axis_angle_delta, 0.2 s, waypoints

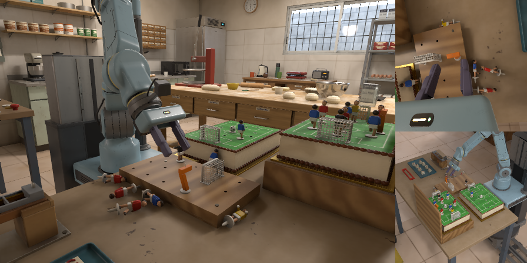R 512 -176 116, 67 -1 -74, -1 -100 1, 41. Base. Camera 863 -503 286, -62 74 -27, 76 65 1

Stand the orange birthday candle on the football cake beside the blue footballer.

position: 0.9 -0.1 -1.3; rotation: 0.49 0.01 0.87 1.2
